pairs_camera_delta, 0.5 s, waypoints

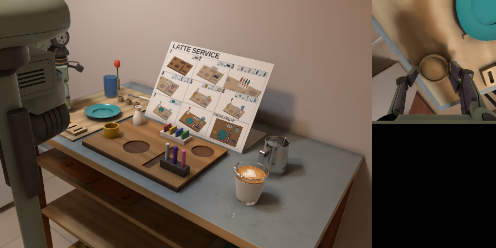R -466 -85 1300, -6 90 43, 40 42 -81, 69. Base. Camera 546, 6 -90 -43

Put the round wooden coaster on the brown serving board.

position x=+4 y=-16 z=-10 grip=-3
